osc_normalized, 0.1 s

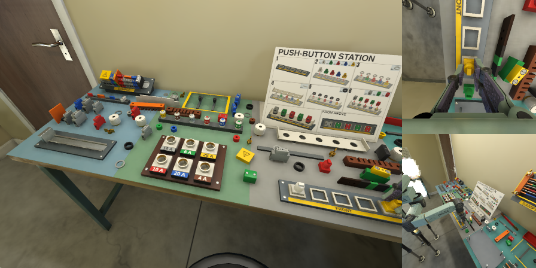R 612 -354 49, 0 1 -100, 97 24 0, 20. Base. Camera 232 31 483, 67 27 -69, 38 -93 0

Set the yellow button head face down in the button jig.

[0.000, 0.000, 0.000, 0.000, 0.000, 0.000, 0.50, 0.000, 0.000, 0.000]
